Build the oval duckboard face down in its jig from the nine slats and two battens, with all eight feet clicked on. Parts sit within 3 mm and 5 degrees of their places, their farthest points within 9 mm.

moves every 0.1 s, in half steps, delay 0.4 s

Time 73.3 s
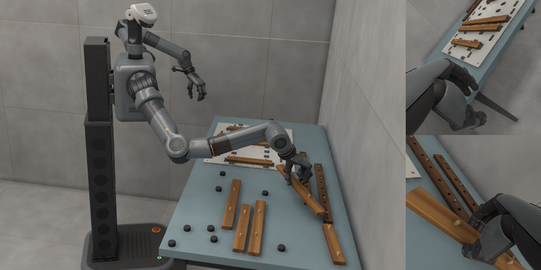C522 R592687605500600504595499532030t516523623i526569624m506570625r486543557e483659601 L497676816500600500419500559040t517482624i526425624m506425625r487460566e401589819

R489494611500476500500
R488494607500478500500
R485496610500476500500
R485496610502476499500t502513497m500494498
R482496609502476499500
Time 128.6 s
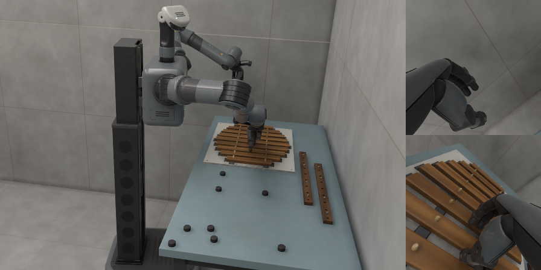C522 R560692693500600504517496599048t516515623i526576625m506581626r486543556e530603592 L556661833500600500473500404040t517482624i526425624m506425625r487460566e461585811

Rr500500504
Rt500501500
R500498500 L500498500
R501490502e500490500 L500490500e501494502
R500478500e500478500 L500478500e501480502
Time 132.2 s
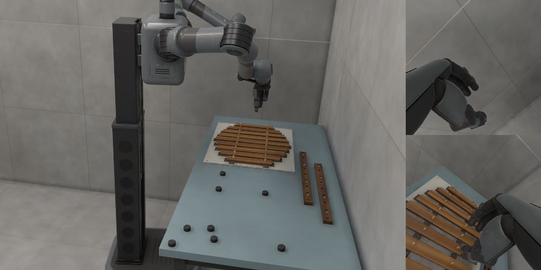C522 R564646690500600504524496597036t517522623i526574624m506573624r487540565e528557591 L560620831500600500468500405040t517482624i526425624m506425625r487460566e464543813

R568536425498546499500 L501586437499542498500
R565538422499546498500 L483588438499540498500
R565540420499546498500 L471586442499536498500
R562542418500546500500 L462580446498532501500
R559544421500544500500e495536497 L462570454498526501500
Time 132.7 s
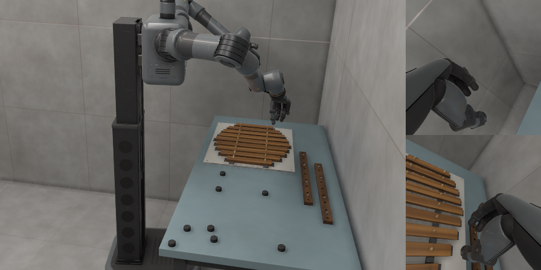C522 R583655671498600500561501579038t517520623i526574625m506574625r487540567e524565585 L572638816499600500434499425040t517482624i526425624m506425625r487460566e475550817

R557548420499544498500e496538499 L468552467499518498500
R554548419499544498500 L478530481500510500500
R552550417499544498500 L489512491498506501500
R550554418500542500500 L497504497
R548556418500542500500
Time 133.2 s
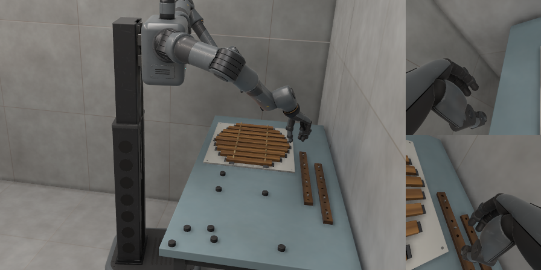C522 R599665651498600501587501549038t517520623i526574625m506574625r487540567e521576582 L565658803500600500416500446040t517482624i526425624m506425625r487460566e477556818

R545554417499542498500
R539554423498540499500
R533552431498534501500e512540528
R522542452499524498500e511530524
R512530476499512498500
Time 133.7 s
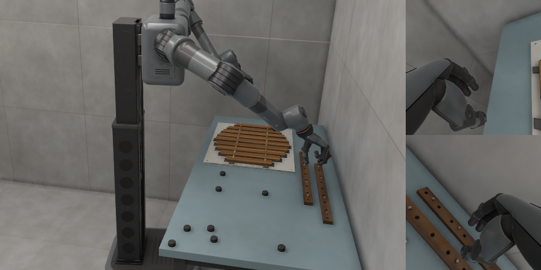C522 R615681627499600501600501506038t517520623i526574625m506574625r487540567e521588584 L562662800500600499413500451040t517482624i526425624m506425625r487460566e477557818

R504516493
R502502499
hold
R501498502500502500500
hold
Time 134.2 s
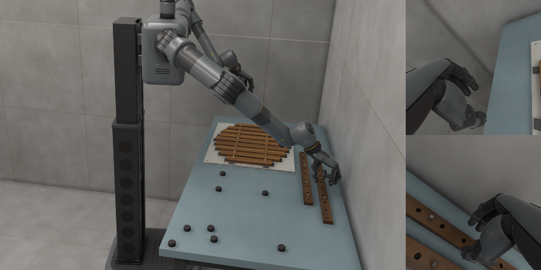C522 R622692613499600501599501483038t517520623i526574625m506574625r487540567e523598590 L562662800500600499413500451040t517482624i526425624m506425625r487460566e477556818

hold
R500512500500498500500
R500524500
R498530501
R500526500t500502500i500497500m500497500
R500522500t500504500i500495500m500495500
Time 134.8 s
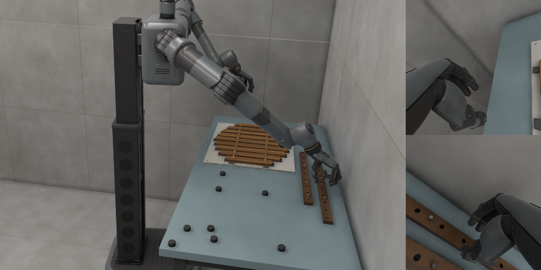C522 R622692613499600500598501483038t517520623i526574625m506574625r487540567e524598591 L562662800500600499413500451040t517482624i526425624m506425625r487460566e477556818

R500516500i500495500m500495500
R498508501t500504500i500495500m500495500
Rt500503500i500496500m500496500
Rt500504499i500497499m500498499
R500498500t501515496i499493498m500494497r500500497
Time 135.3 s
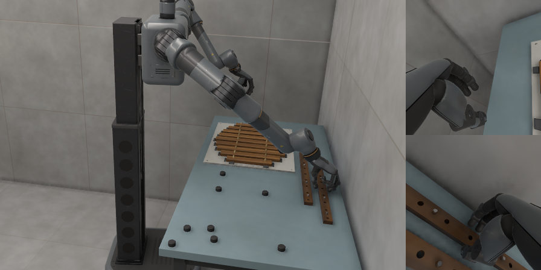C522 R622699613499600501599501484034t517521623i526572625m506571625r487540567e524603594 L562662800500600499413500451040t517482624i526425624m506425625r487460566e477556818

R500488500t502525493i499489497m500490496
R499472504t502523493r500500497
R492456523i499488497m500489496r500500497
R482446549t503521494r500500497
R472456572t503519495i499489497r500500497e498476484
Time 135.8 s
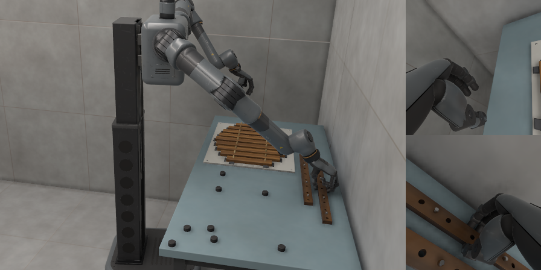C522 R622700614499600501599501483027t517524623i525568624m506568624r487540566e524604594 L562662800500600499413500451040t517482624i526425624m506425625r487460566e477556818

R465474591t503518495i499490497m500490496r500500497e503490497
R463490598t502517496i499491498m500491497e504506507
R463492599t502516496r500501497e508512514
R463496598t501515496i499492498m500492498e512514520
R462496602m500493498e513516525
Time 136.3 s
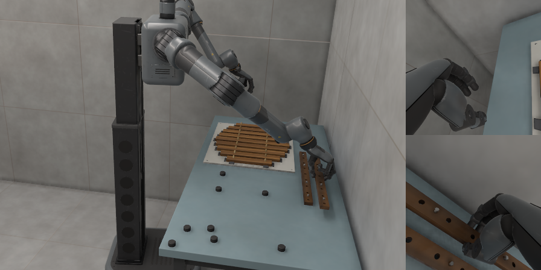C522 R618689623500600500599500483026t516526623i525568625m506568624r487540561e523598590 L562662800500600499413500451040t517482624i526425624m506425625r487460566e477556818

R463494599t501514497r500501499e514518529
R463494599i499493498e518520536
R463496598r500501499e519520540
R463496598r500501499e519522545
R463494598e518522549
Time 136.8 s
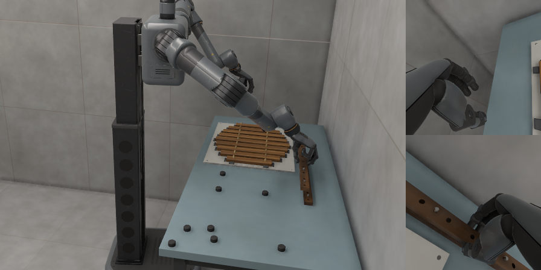C522 R607687650500600500599500483026t517525623i525568625m506568625r487541558e525601594 L562662800500600499413500451040t517482624i526425624m506425625r487460566e477556818

R463496598e517522555
R463496598e517522560
R463496598e516522564
R461496600e513520569
R463498598e510518572
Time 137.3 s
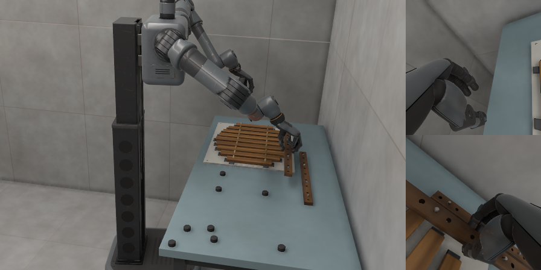C522 R597686677500600500599500483026t517525623i525568624m506568625r486543556e530607605 L562662800500600499413500451040t517482624i526425624m506425625r487460566e477556818

R465500591e507516571
R469502581e502514568
R478508556
R488514530
R494514510
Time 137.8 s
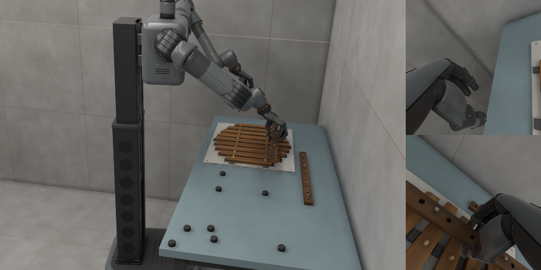C522 R587685703500600500599500483026t517525623i525568624m506568625r486543556e534612623 L562662800500600499413500451040t517482624i526425624m506425625r487460566e477556818

R499508502
R502504499
hold
hold
hold
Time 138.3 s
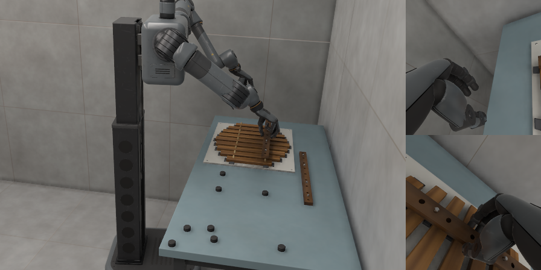C522 R581688717500600500599500484026t517525623i525568624m506568625r486543556e533616635 L562662800500600499413500451040t517482624i526425624m506425625r487460566e477556818

R500504500500498500500
R500508500
R500510500498498499500
R500510500
R500512500500500500500
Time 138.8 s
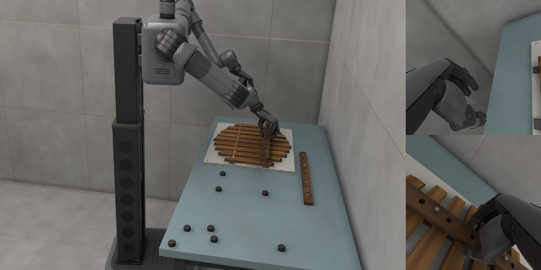C522 R582688717500600500599500484026t517525623i525568624m506568625r486543556e533616635 L562662800500600499413500451040t517482624i526425624m506425625r487460566e478556818

R500512500
R499510498
R499508498t501510498i500495499m500495498
R498506501t500504500i500498500m500498500
R498504501t500499500i500501500m500501500
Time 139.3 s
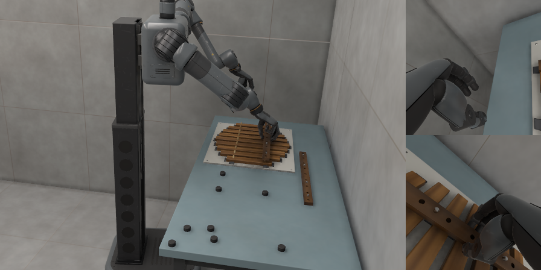C522 R582691717500600499599500485026t517525623i525568624m506568625r486543556e532617636 L562662800500600499413500451040t517482624i526425624m506425625r487460566e478556818

Rt500499500i500501500
Rt500498500i500502500m500502500
Rt500498500i500502500m500502500
Rt500496500i500504500m500505500r500499502
R500500500r500499505
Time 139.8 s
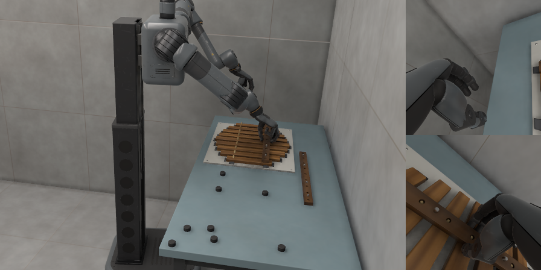C522 R582693717500600500599500485029t516523624i526569625m506569625r486543556e532617637 L562662800500600499413500451040t517482624i526425624m506425625r487460566e478556818

Rt500498500i500503500r500497506
R500494500r500498507
R500482500r500499505
R502466493r500500504
R510444475e516474462
R520438451e517466443
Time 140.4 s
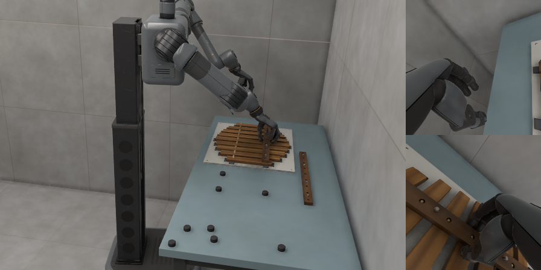C522 R582693717500600500599500485038t516519624i526574625m506574625r487541561e532618637 L562662800500600499413500451040t517482624i526425624m506425625r487460566e477556818

R530460423e507472428
R537490402e497478422
R541510395e489482424
R540518398502500501500e483486430
R540520398e480488437
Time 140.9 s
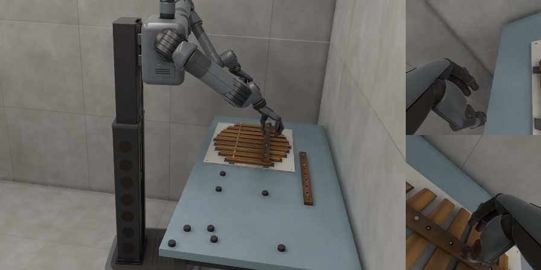C522 R585682710501600500599499485039t516519624i526574625m506574625r487540566e534613629 L562662800500600499413500451040t517482624i526425624m506425625r487460566e477556818

R541520399500502500500e483484445
R540518398e482484449
R538516398e481484453
R541516395e482482457
R541514399e484484465
